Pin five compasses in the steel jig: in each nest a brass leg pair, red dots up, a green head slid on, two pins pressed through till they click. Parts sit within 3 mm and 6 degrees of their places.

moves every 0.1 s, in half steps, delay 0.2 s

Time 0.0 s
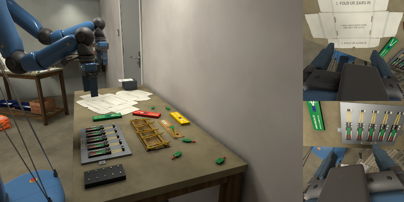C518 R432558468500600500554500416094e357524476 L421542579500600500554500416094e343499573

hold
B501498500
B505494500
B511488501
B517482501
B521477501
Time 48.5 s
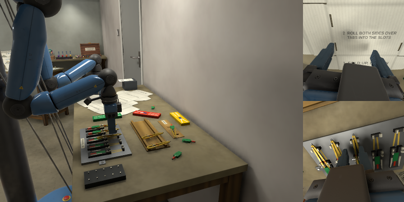C518 R456596458500600500523500403030e389556423 L410595584500600500555500417094e357559529

R544496593500556500500
R546498599500558500500
R546500599502558499500
R545500597502558499500
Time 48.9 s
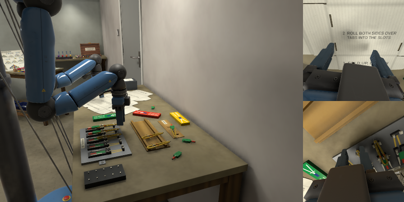C518 R465594477500600499484499401030e408559431 L410595584500600500555500417094e357559529

R545498597502558499500
R545498597502560499500
R545500597502560499500
R545500597502558499500
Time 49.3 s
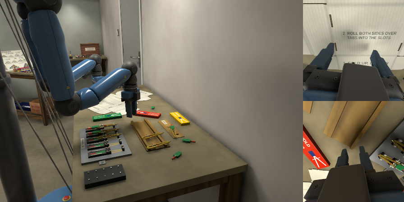C518 R474594496500600499448499415030e420559443 L410595584500600500555500417094e357559529

R545498597502558499500
R546498599502558499500
R545500597502558499500
R545502597502558499500
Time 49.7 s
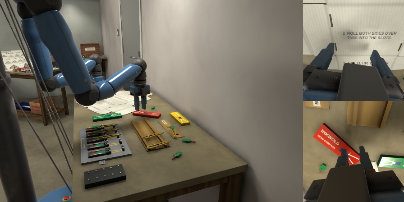C518 R484594518500600499416500446030e433554459 L410595584500600500555500417094e357559529

R545502595502558499500
R538506580502550499500
R531514564502538499500
R524524545501528498500
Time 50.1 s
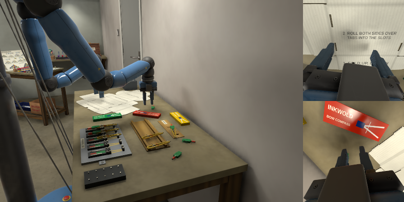C518 R495595542500600500400499493030e447539481 L410595584500600500555500417094e357559529

R517528528501518498500
R508520512500510500500
hold
R500502500502500499500
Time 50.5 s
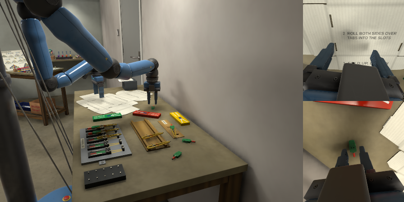C518 R499600551500600499401500512030e452532488 L410595584500600500555500417094e357559529

hold
hold
R501510498
R499520498
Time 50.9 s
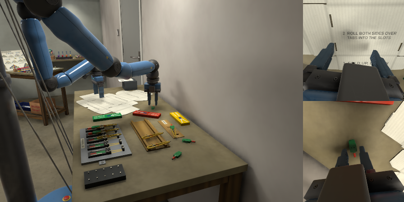C518 R499600551500600500401500512030e452532488 L410595584500600500555500417094e357559529

R500520500
R500516500
hold
hold
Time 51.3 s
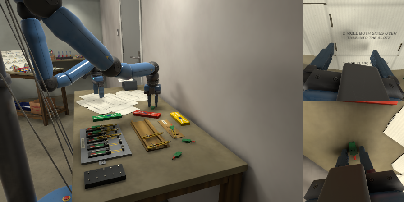C518 R499604551500600500401500512030e452531488 L410595584500600500555500417094e357559529

R500498500500500500481
R500500500
hold
hold
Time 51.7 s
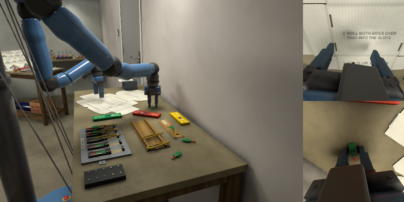C518 R500605551500600500401500512030e452531488 L410595584500600500555500417094e357559529

hold
hold
hold
R500498500500500500490
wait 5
R500486500
R498470499500498500500
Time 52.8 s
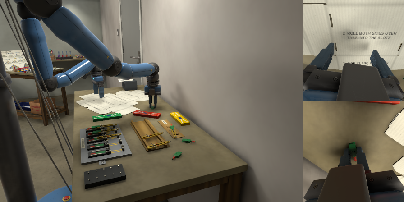C518 R500605551500600500401500512019e452531488 L410595584500600500555500417094e357559529

R490462486500488500500
R478462473500476500500
R467472458500462500500
R457482446498450501500
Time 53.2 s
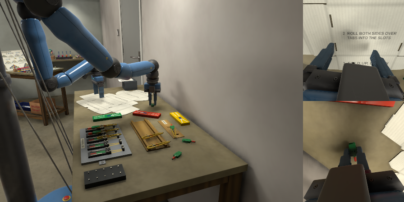C518 R498598549500600500400500506019e449536484 L410595584500600500555500417094e357559529

R447490434498440501500
R441496426498432501500
R437500421498430501500
R437500421499428502500
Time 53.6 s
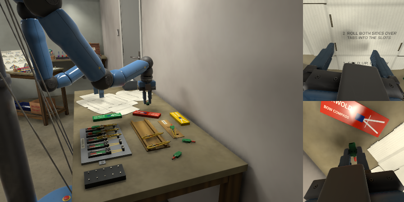C518 R488594537501600500406501466019e439548471 L410595584500600500555500417094e357559529

R437502421499428502500
R437502421500428500500
R437502421500428500500
R438502423498428501500
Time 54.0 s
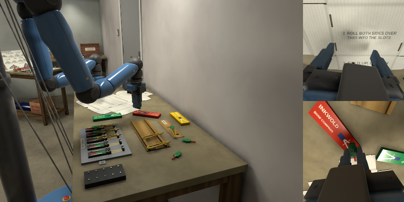C518 R474594520500600500437500422019e426557455 L410595584500600500555500417094e357559529

R438502423498428501500
R439500422498430501500
R439500422498430501500
R438500423498428501500
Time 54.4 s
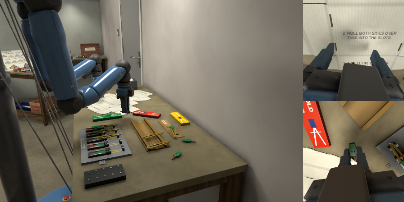C518 R460594502500600500488500401019e414560438 L410595584500600500555500417094e357559529

R438500423500428500500
R441500426501430502500
R448500436499440502500
R460500449498454501500
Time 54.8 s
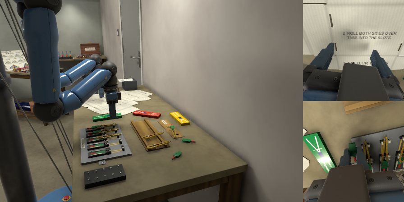C518 R447594485500600501542500409019e401557419 L410595584500600500555500417094e357559529

R473502464500466500500
R481502478500478500500
R490500488500490500500
hold
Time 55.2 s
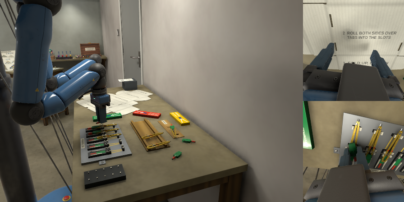C518 R439594475500600500567500426019e396555411 L410595584500600500555500417094e357559529

hold
hold
B500500496
B500500486
B500501471
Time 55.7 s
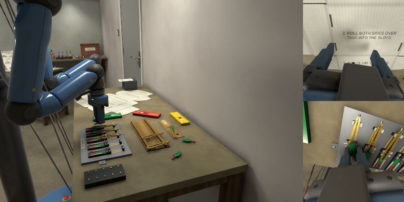C518 R438594474500600500571500429019e395554409 L410595584500600500555500417094e357559529

B500502456
B500503444
B501503437
B501503433
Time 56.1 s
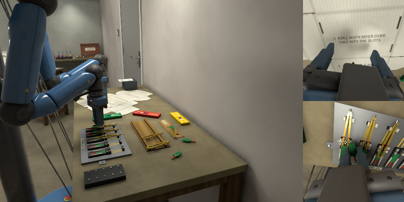C518 R438594468500600500564500423019e389554407 L419595581500600500548500412094e362559530

B501503431
B500503434
B500502441
B500502451
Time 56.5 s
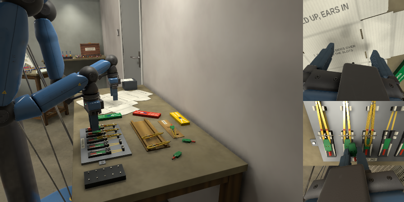C518 R435594453500600500545500411019e372554405 L443595567500600500527500404094e377559531

B500501464
B500501479
B500500492
hold
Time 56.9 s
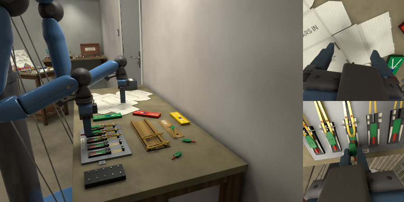C518 R432594444500600500532500405019e364554405 L455595556500600500513500401094e383559530

hold
hold
R500510503
R501520504500498500500
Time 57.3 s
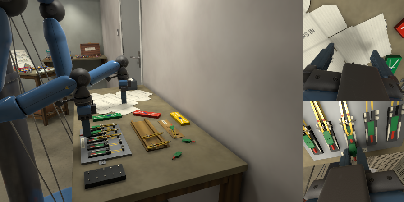C518 R431594444500600500532500405019e364554405 L455595556500600500512500401094e384559530

R500522503
R500520500
R500516500
R501512501
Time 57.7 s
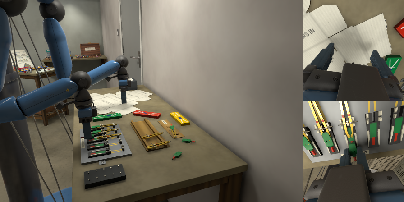C518 R432598445500600500533500405019e364554404 L455595556500600500513500401094e384559530

R504506502
R511500503
R520500506
R524500508
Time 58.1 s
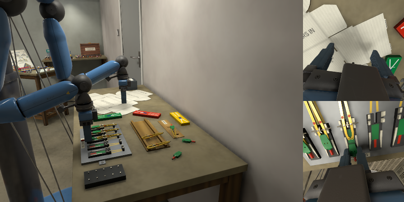C518 R432601445500600500533500405019e364554404 L455595556500600500512500401094e384559530

R524500508
R524500508
R517500506
R511500503500500500510
